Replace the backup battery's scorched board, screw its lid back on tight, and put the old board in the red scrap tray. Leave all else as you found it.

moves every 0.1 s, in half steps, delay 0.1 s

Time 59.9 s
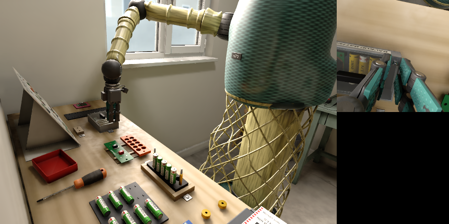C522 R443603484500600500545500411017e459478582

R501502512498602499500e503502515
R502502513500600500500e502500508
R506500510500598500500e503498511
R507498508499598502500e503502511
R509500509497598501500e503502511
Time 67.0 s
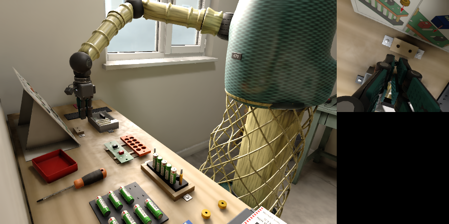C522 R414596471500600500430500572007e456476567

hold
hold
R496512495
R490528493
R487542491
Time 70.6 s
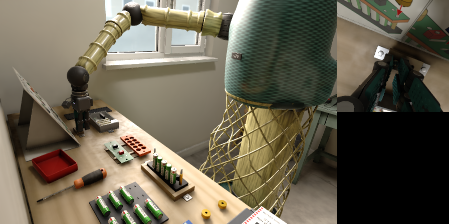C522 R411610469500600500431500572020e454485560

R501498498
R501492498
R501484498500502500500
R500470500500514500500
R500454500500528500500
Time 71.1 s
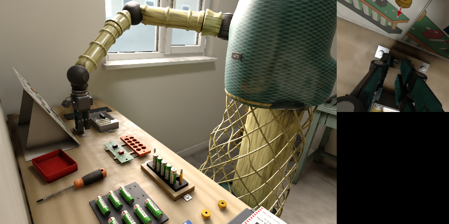C522 R411608469500600500431500572020e454484560

R499448502500552500500e504466509
R502452505500576500500
R502468510498592499500e508440486
R500482516498600499500e508442481
R501492519500604500500e511438472
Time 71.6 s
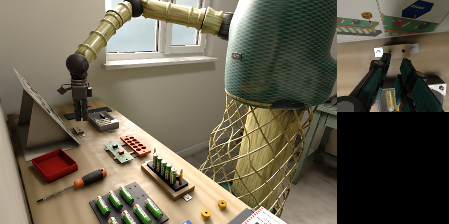C522 R411597471500600500481500598020e456473561

R502498522500606500503e511446472
R499498522500606500500
R499498524498606499500
R499498522498608499500
R501500523500610500500e508468484
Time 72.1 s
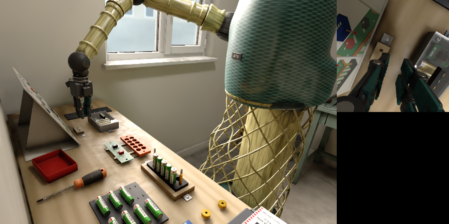C522 R411596477500600500573500568023e458460555

R501500523500610500500
R501498523500612500500
R501498523500612500500
R501498523500612500500e512466468
R500500525498612499503
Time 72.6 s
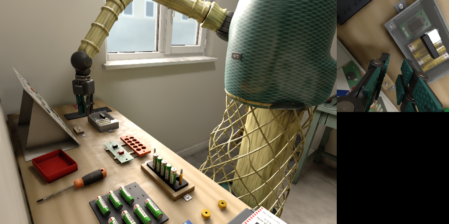C522 R411596483500600500595500469023e461450548

R500500525498612499500
R500500525500612500500
R501498523500610500500
R502498522500610500500e515476454
R503500524500612500500e515480454
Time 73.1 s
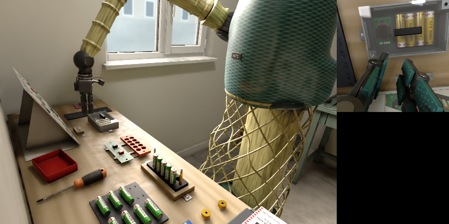C522 R411596490500600499518500402026e465441537

R500500525500612500500
R500498525500612500500
R501498523500612500500
R501500523500610500500
R500500525500610500503e513496459
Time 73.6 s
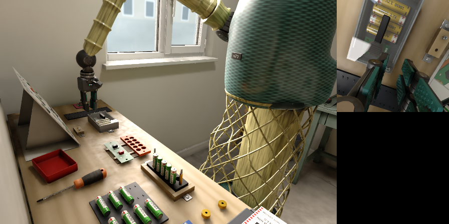C522 R410596497499600500422500438026e470436523

R500502525500608500500e512498461
R500506521500594500500e510504460
R501514514500572500500e504512466
R502520510500546500500e499516477
R500518504500520500500
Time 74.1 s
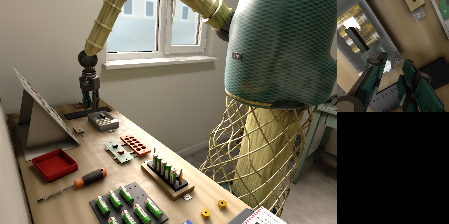C522 R410597503500600500403500525029e473437513

R500512500500506500500
hold
hold
hold
R499502502500500500491
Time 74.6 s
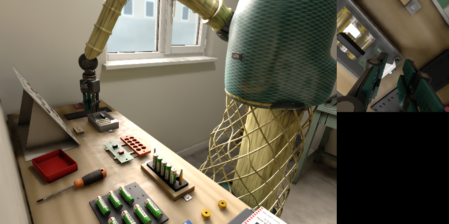C522 R410600504500600500406500534029e472439511

R496504503
R495508502
R498510499
R501510498
R500508500
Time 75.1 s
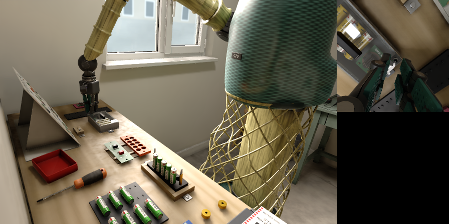C522 R410602504500600500406500534020e471441511

R500510500
R500510500
R501510498
R500500500
hold
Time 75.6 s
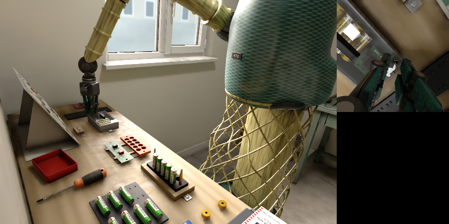C522 R410604504500600500406500534019e471443511

hold
hold
hold
hold
R503500499500500500480
hold
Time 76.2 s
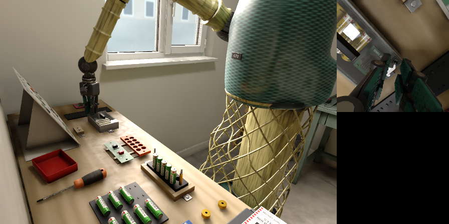C522 R409604504500600500406500534020e471443511

hold
R501500498
R498500499500480500500
R493500501500434500500
R488500501500398500500
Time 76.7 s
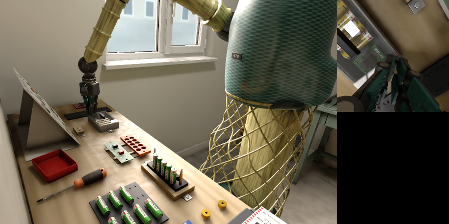C522 R409604504500600500402500522007e470443512

R488500498500384500500
R488500493500382500500e480508571
R489500492500382500500e480512571
R492500489500382500500e482516568
R495500488500384500500
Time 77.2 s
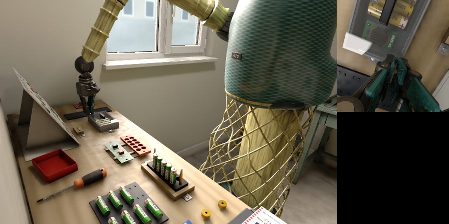C522 R406604503500600501437501423007e465444528

R498500487498384499500
R500500487498382499500
R503500486500382500500e487524563
R507500488500384500500e489526564
R507500490500384500500e490526565
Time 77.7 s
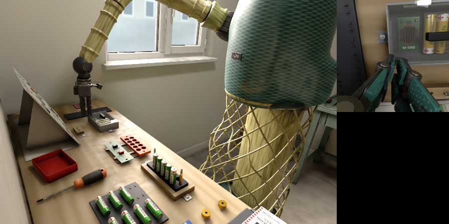C522 R405604499499600501543501410007e462449544

R511500492501384498500
R512500495501384498500
R513500498501382498500e495528561
R512498502501382498500e497530562
R512498507501386498500e498528555
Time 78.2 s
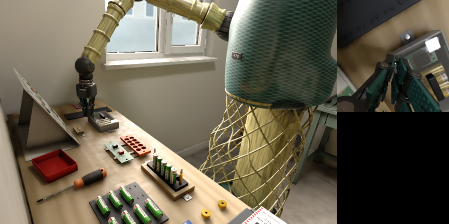C522 R409604497499600501600501499007e459456558

R511498508501390498500e500526552
R508498511501392498500e500526547
R507498513502394501500e502524544
R504498514502396501500e502522539
R501500514502396501500e502532544
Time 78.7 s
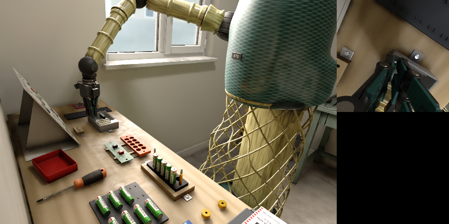C522 R412604499500600500551500586007e459463572

R499498515502398501500e503530545
R496498516502398501500e504526536
R492498514504400502500e503530533
R491498513504402502500e504544543
R489500512502410501500e506556548
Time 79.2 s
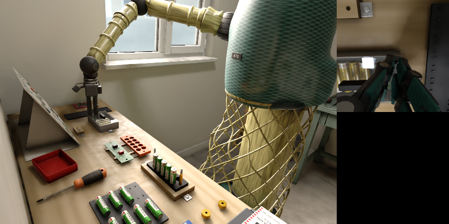C522 R412604502500600500456500590007e460472584

R491500509501446503500e506538535
R494500503501482503500e502514513
hold
hold
R500500496500548500510e494446456
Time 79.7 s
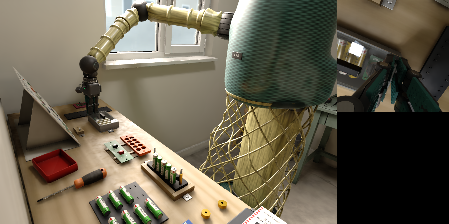C522 R411604503500600500428500569007e461480591

R503500490498592499500e491396407
R503496486500606500500e495396395
R506496485502606501500
R503498486499606502500
R498500490499606502500
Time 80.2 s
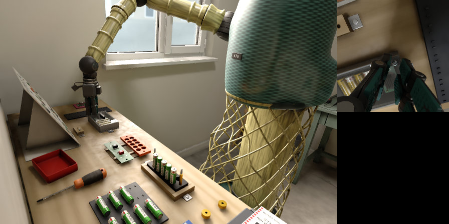C522 R412604500500600500504500600018e460461572

R494500490498608499500
R494498486498610499500e501478451
R493498487500612500500e501478446
R490498493500614500500
R487498495500616500500
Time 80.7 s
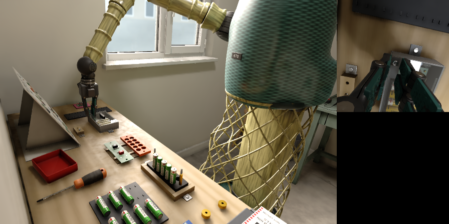C522 R410604498500600500589500546018e460454558

R486500497498618499500
R487498500498618499500
R488498505500616500500
R491498509500616500500
R493500510500616500500e511486445
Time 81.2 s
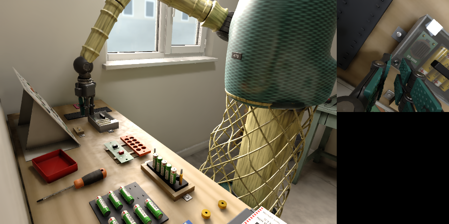C522 R406604498500600500580500440018e462448541

R494500511500616500500e512488448
R496498512500618500500e513488446
R500498513500618500500
R502500513500616500500
R507500513500616500500
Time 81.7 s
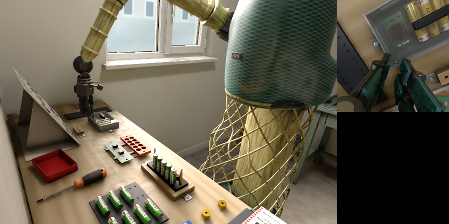C522 R405604502500600500480500402018e466445526

R510500512500616500500
R513502509500616500500
R514502508500616500500
R514500503500618500500
R514502499500618500500
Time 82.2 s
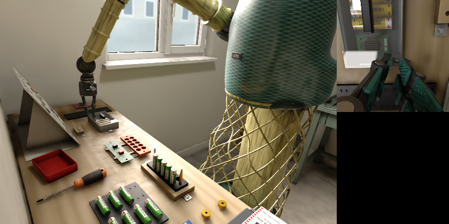C522 R408604504500600500403500476018e471444510

R513502498500602500500
R508502498500556500500
R503502499500516500500
hold
hold
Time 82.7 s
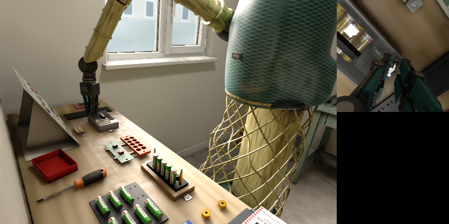C522 R410604504500600500406500535018e475445498

hold
R493500501500448500482
R488500501500400500500e477492565
R486500501500384500500e475492573
R490500497500382500500
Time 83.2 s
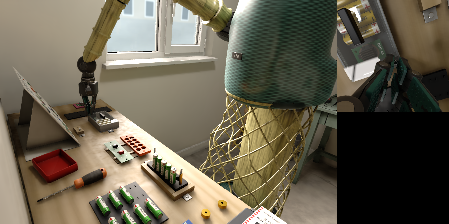C522 R408604504500600500401500487008e472444504

R490500493500380500500
R491500491500380500500
R495500488500382500500
R498500487500384500500
R500500487500382500500
